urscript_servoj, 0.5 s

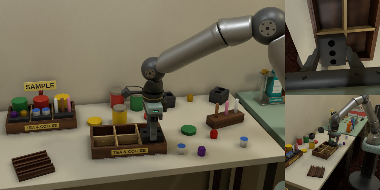R joints 51 29 16 97 -9 56 -28, 450 -334 891, 0 0 -100, -7 -100 0, 57. Torso joints 420. Camera 745 754 1573, -21 -87 -44, -97 23 2
servoj([0.8896, 0.5005, 0.2760, 1.6914, -0.1622, 0.9690, -0.4826])
rq_move(122)
set_torso([0.420])

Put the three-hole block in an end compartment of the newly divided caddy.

servoj([0.8853, 0.5177, 0.2702, 1.7042, -0.1676, 0.9393, -0.4784])
rq_move(145)
